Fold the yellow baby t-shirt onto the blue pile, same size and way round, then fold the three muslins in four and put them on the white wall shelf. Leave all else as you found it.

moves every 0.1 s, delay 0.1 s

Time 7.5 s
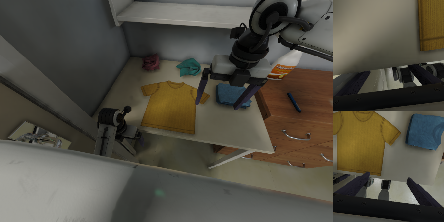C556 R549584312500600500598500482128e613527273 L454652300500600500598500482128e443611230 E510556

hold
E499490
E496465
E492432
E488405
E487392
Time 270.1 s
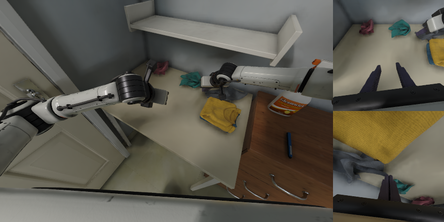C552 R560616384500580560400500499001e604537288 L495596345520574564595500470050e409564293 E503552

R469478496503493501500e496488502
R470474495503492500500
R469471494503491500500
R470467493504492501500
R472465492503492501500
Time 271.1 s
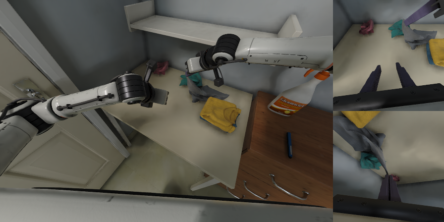C552 R530582376478572566405500468001e604521286 L496596345520574564595500470050e409564293 E503552

R485459487502490501500
R488459489502491501500
R489460490501492501500
R492471492501494501500e502489494
R498488497e502494496
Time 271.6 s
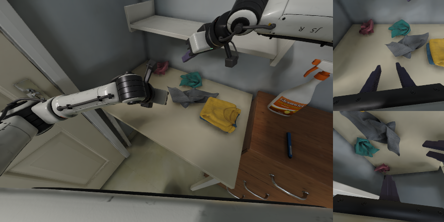C552 R522559369465569564412500452000e606513282 L495596345520574564595500470050e409564293 E503552

R500499500500499500500
R500501501
hold
R500500499500500500510
R504503495499497499506 L500502503499499500500
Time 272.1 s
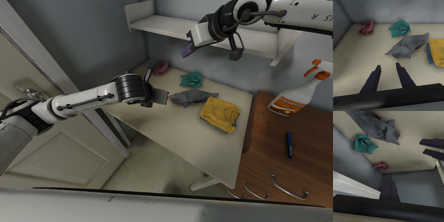C552 R521556368463568563414500450000e607512281 L495596345520574564595500470050e409564293 E503552

R509507491498493498508 L501504508497498501497
R511510488497491498500 L502505510496497501500
R512511486497490498510 L502505511496497501500
R512513485497490497500 L501506511496496501500
R512514485497489497504 L502507512495496501500
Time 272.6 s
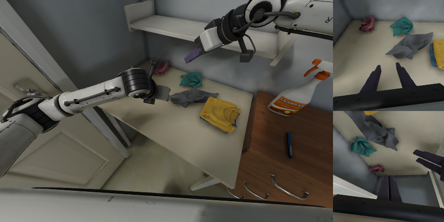C552 R526560363458572556421501439010e612515278 L496598349517578561597499474047e413564295 E503552

R512515485496487497500 L502508513495496501500
R512517485496487496505 L502508514495496501496
R511520487496486495500 L502508514494495502500
R509521488495485496504 L503509514493495502500
R507522490495485495500 L504510515494496501500
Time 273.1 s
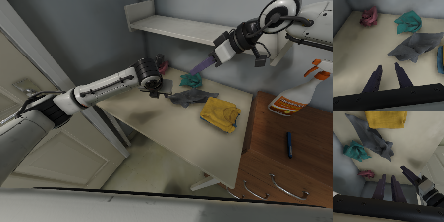C552 R532569355452578540438502422019e618521275 L497603357510584553598500483043e421563298 E503552

R506524492497485493504 L503510515494496501500
R504524494497485492500 L503510514494496500500
R504525494497486491503 L504510513494496500497
R504525495498487492500 L504510512494496500500
R505524496498488492503e490503509 L504510511494497500496
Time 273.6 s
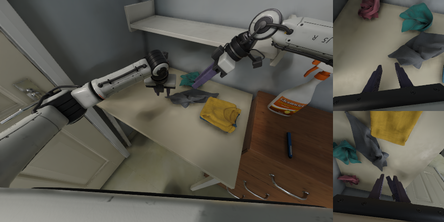C552 R535581351453586521460501408030e614526279 L499608364505590543600500490043e431561301 E503552

R504523496498488493500e488501510 L503509511495497501500
R503522497498489493503 L503508510496497501500
R503521497498490494500 L503508509496497500500
R502519497498491494500 L503507508496497500500
R502519498499492494500 L503507507496498500500
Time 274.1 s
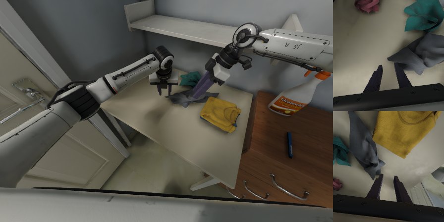C552 R537594348463593507485501401036e608528284 L501613371501595533600500497039e442559303 E503552

R502517499499492495500 L503507507497498500500
R501511500499495497500 L501504505498499500500
R500504500500498499503
hold
hold
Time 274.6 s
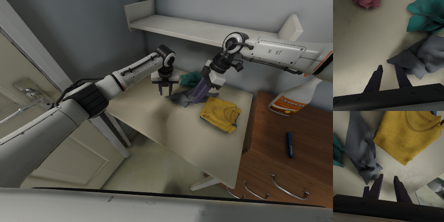C552 R538602348469595501496500400036e604530287 L502616373500596527600500500039e448557303 E503552

hold
R500500500500500500503
hold
hold
L501506503501504500500
L503512506502508500500
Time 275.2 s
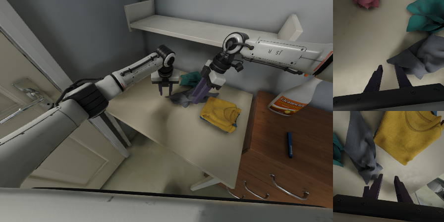C552 R538602348469595501497500400039e604530287 L502616373500596527600500500039e448557303 E503552

L503515506502509500500
L503514506502508500500
L503513506502504500500
L503513505
L502508503
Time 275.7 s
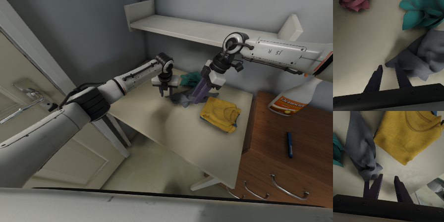C552 R538602348469595501497500400039e604530287 L504623377504595530599500487039e449560302 E503552

L500502501500500500497
hold
hold
L500500500500500500497
hold
hold
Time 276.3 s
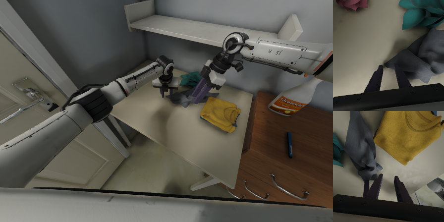C552 R538602348469595501497500400039e604530287 L504625377504595531599500486036e450561302 E503552

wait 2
L500502501
L500503501
L500503501
L501503501
L501503501
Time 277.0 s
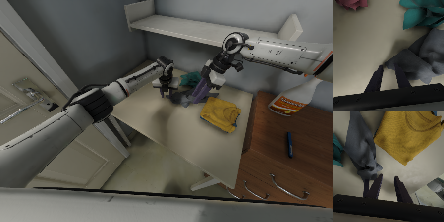C552 R538602348469595501497500400039e604530287 L504626378504595531599500486036e451561302 E503552

L500503500500500500497
L500504500
L499504500500500500492
hold
hold
hold
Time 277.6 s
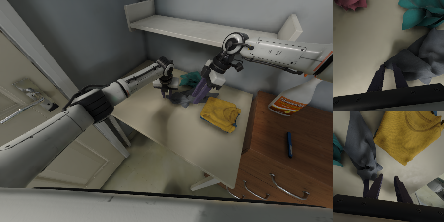C552 R538602348469595501497500400039e604530287 L504627378505595531599500486028e451561302 E503552

L499504500499500501493
hold
L498504500
hold
L498504500500500500496
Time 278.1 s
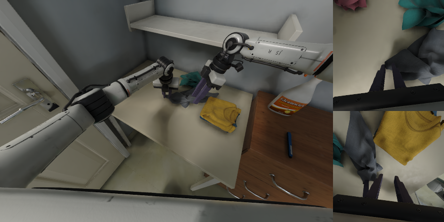C552 R538602348469595501497500400039e604530287 L505627378504595531599500486021e451561302 E503552

hold
hold
L498505500
L498505500500499501495
hold
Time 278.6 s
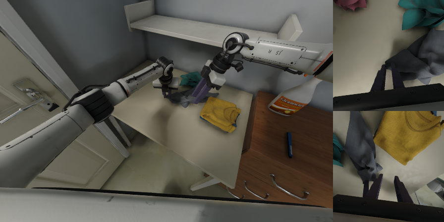C552 R538601348469595501497500400039e604530287 L505627378505595531599499486013e451561302 E503552

hold
hold
L498505500499500501496
hold
hold
hold
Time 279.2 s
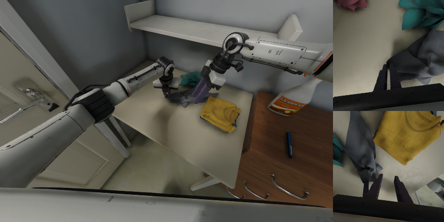C552 R538601348469595501497500400039e604530288 L505627378505595531599500486008e452561302 E503552

L497505500500500501495
hold
hold
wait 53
R498506504500500499500 L494498501500498500500
R496511508500499498500 L489490502500497500500
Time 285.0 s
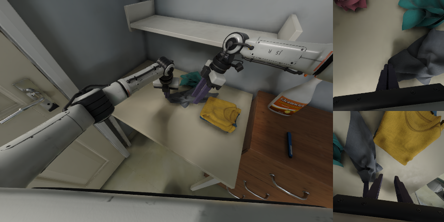C552 R538601348469595501497500400039e604530287 L505627378504595531599500486001e451561302 E503552

R493515510500499496500 L486483504501495500500
R493517511500499496500 L483480504502492500500
R493519511500499496500 L481481504503490500500
R493519511500499496500 L478483504503489501500
R493516510500499496500 L479486503502490501500
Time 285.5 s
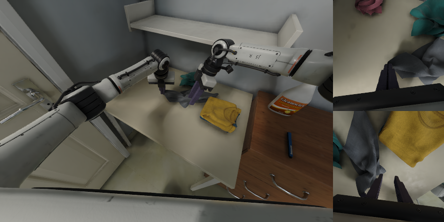C552 R535610353475597500499500400039e595533292 L496618380501594534600500498001e444559303 E503552

R495513507 L483490502502492500500
R497507504501500499500 L490495501501495500500
hold
hold
hold
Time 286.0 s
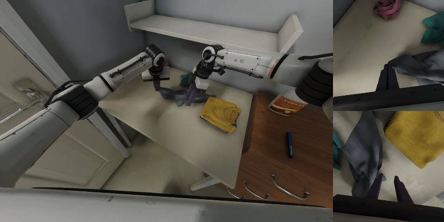C552 R532615356479598500500500400039e588536295 L489613381496593537599500511001e440559303 E503552

hold
R496503502500503501497 L500500500500496498500
R492506504500506502500 L499500500501493496500
R489508504500508503500 L499500500501491496500
R489508505501510503500 L499499500502489495500
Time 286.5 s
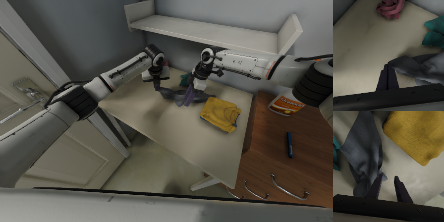C552 R531617357478597501495500400039e587537295 L489613381497593537599497516001e439559303 E503552

R490509505501509503500 L500499500502488494500
R490510505501507503500 L499499500502487494500e496501499
R492511505 L499499500501487494500
R494510504 L500499500501488494500
R495509503500501500500 L499500500501490495500
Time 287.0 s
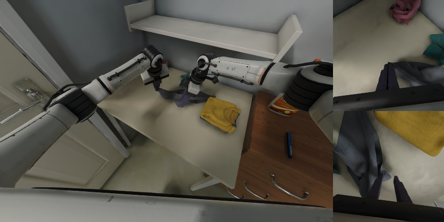C552 R525623360473596505481500402036e585541296 L489613381498592539590485540001e438561302 E503552

R496508502 L499499500501492496500
hold
R500501501 L500500500500499499500
hold
hold
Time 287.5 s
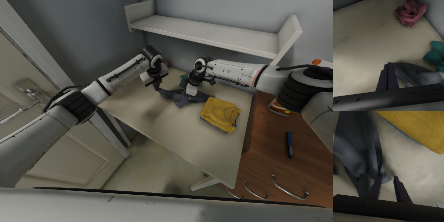C552 R524626361473596505480500402036e582543297 L488613381499592540585480549001e437562301 E503552

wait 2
R500502500
R499503500
R499504500
R499504500
R499504500
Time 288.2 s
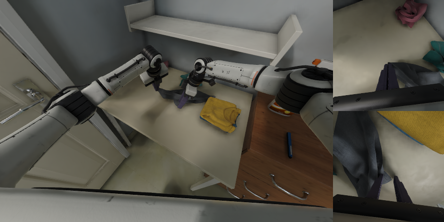C552 R523627361473596505480500402036e582543297 L488613381499592540585480549001e437562301 E503552

R499504500500500500494
R499505500
hold
hold
R499505498499499500495
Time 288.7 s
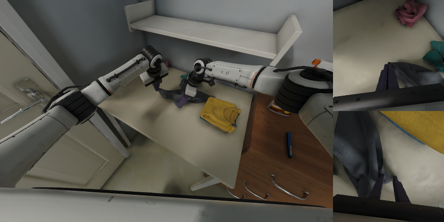C552 R523627362473596506480501402030e582544297 L488613381499592540585480549001e437562301 E503552

L500500500
R499505498499500500495
hold
R500505497499500500495
hold
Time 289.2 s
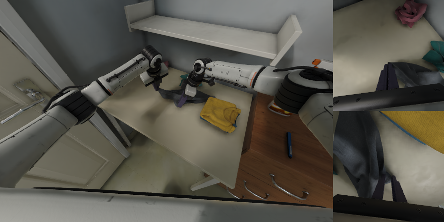C552 R523627362474596507480501402020e582544297 L488613381499592540585480549001e437562301 E503552

R500505498498500500493
hold
R499506497499500500495
hold
hold
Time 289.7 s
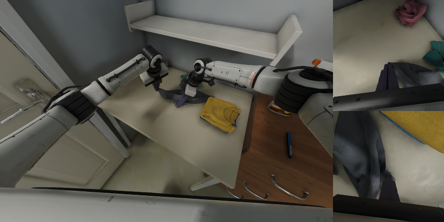C552 R523627362473596507480501402000e581544297 L488613381499592540585480549001e437562302 E503552

R500505498
hold
hold
hold
R500506498
hold
hold
R500505498
hold
hold
R500506498
hold
R500505498
hold
hold
R500506498
hold
hold
R500505498
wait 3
R500506498
hold
hold
R500505498
hold
hold
R500506498
hold
hold
R500505498
hold
hold
R500506498
hold
R500505498
hold
R500506498
hold
R500505498
hold
hold
R500506498
hold
hold
R500505498
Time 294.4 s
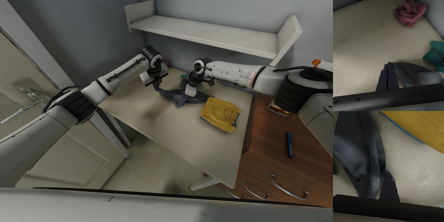C552 R523627362473596506480501402000e582544297 L488613381499592540585480549001e437562301 E503552

hold
hold
R500506498
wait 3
R500502498499500500508 L500501500500499496500
R500498498498500500513 L500501500499497492500
R500494499498500499500 L500500500499496489500
R499491500499501499523 L500499500498496487500
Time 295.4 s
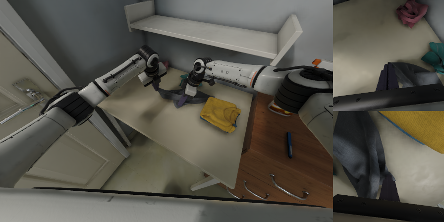C552 R523627361473596505480500402000e581544297 L488613381503592540583475551001e435564301 E503552

R496493500499502497500 L499499501496496486500
R493496501498502495508 L499500501494496487500
R492498501498502494500 L499500501494496488500
R494500501499502495500 L500499500495497490500
R497505500500501497500 L500499499497499495500
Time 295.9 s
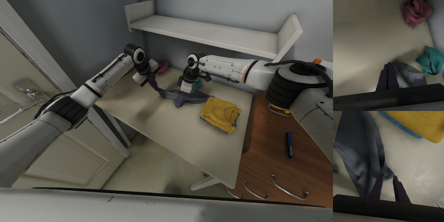C552 R520624361480598503477498403031e575541298 L488612381523591533570461559001e430566299 E503552

R499509500
R500508500
L500500500500499500500
hold
hold
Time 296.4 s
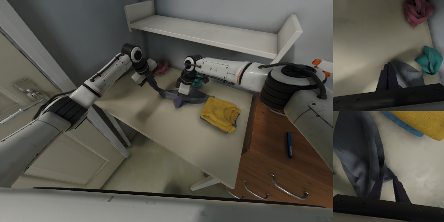C552 R519626361483598503476499403031e572542299 L488612381527591531567459562001e430567299 E503552

hold
R500501500
R500503500
R499505500
R499505500
R499505500
R500505500500500500495
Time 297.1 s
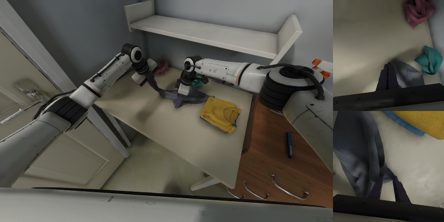C552 R519627361483598503476499403031e572543299 L488612381527591531567459562001e429567299 E503552

L500501501
R500505499
hold
R500504499499500500500
hold
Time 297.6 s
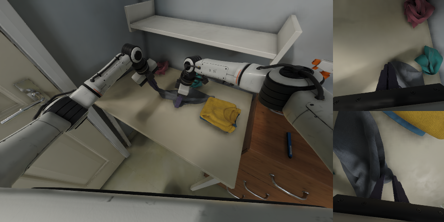C552 R519627362483598504476500403026e572543299 L488612381527591531567459562001e430567299 E503552

R500505499499500500497
hold
R500505499500500500496
hold
R500505498499500500496
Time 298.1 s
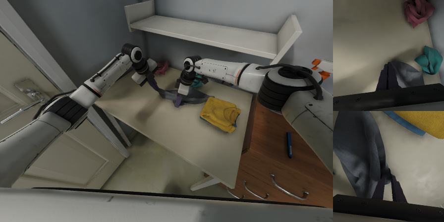C552 R519627362483598504476500403020e571543299 L488612381527591531567459562001e430567299 E503552

hold
R501505499499500500497
hold
R501505499500500500497
hold
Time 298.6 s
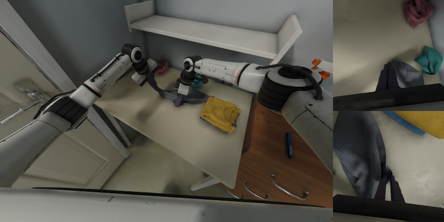C552 R519627362483598503476499403013e571543299 L488612381527591531567459562001e430567299 E503552

R501505499499500500495
R500505499499500500495
hold
hold
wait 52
R501502498501499500500 L499499501497499497500
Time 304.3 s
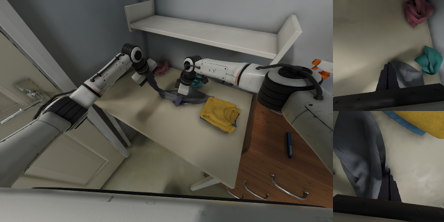C552 R519627362483598504476499403003e571543299 L488612381527591531567459562001e430567299 E503552

R502498497502499500500 L499497501494498495500
R502494498503500501500 L498494500493497494500
R502490498503500501500 L498492499493497494500
R502488497503499501500 L498492499492497494500
R501486498503499501500 L499492499492496494500
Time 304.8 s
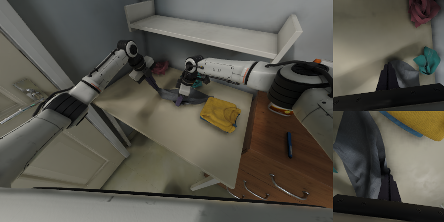C552 R520625361482598507477503403003e577541298 L487610381534591523561460568001e431564300 E503552

R502483498504499500500 L499489499495495496500
R502481497505500500500 L498487498499495497500
R503476497505500500500 L497483498501495498500
R503472496506499500500 L496480497501495499500
R503468496506499500500 L495477495502494499500e485498498
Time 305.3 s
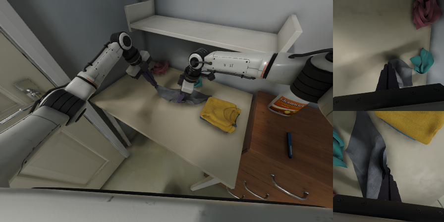C552 R521615359482597516478512403003e585533296 L486603380539590520552461576001e430562301 E503552

R504465496506499499500 L494474494502493499500
R504462496507499499500 L494472493502494499500
R504462496507500500500 L494470493502494498500
R504462497507500500500 L494470492502493498500
R503462498506499499500 L495470493502493499500
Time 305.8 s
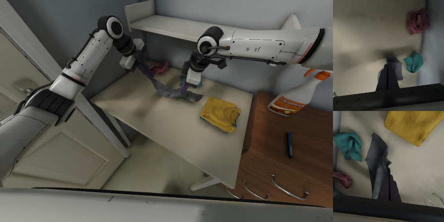C552 R523595357482594529479525405003e594521291 L483588377538588528541457580001e422560299 E503552

R503464499506499498500e506479491 L495471494502494500500
R503466499507500498500e505479491 L495471494502494500500
R503467499506500499500e505482491 L495471493503494500500
R503468499506500499500 L496472493503495500500
R503470500506500499500 L497474494502495500500
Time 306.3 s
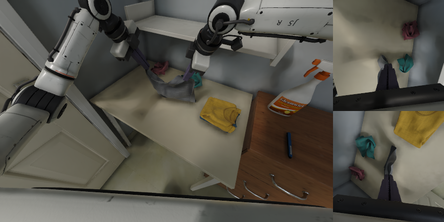C552 R525574356484590541481538409003e598511286 L480571373535586537531452582001e419557300 E503552

R503471500505500499500 L498475494502495500500
R502473500505500498500 L498475494502496500500
R501475500505500498500 L497477494502496500500
R501477500505500499500 L498478495502496500500e498487502
R502478500504500499500 L499479495501496500500e494483501
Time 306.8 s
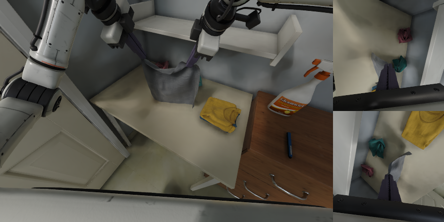C552 R526558356486585550482548414003e599504282 L479557369531584544523448582001e418551301 E503552

R502479501504500499500 L498480495501496500500e493484500
R501481501504500499500 L498482496502497499500e497487501
R501488500 L499489498e497492500
L500497499e499498500
hold
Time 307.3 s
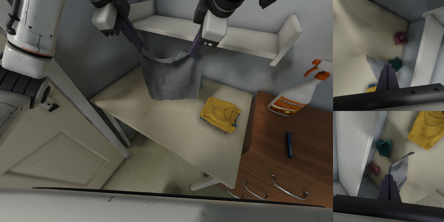C552 R527548356488582556483554418003e600500280 L478547367529583548518446582001e416544301 E503552

hold
hold
hold
hold
hold
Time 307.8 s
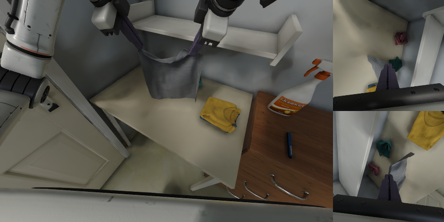C552 R527548356488582556483554418003e600500280 L478547367529583548518446582001e416544301 E503552

hold
hold
hold
hold
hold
